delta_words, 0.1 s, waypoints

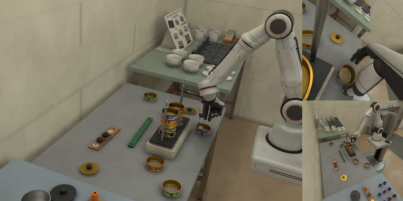R 364 885 1544, 1 100 0, 45 0 89, 96, tips 21 8 177, 34 125 178, 9 125 178, -14 57 94, -31 56 85. Base. Camera 1688, 4 45 89, 100 -9 0

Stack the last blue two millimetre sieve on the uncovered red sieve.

R down 11 away 1 tipaway 0 close 17t500510500i500489500m500490500r500500500l500501500 B500500500
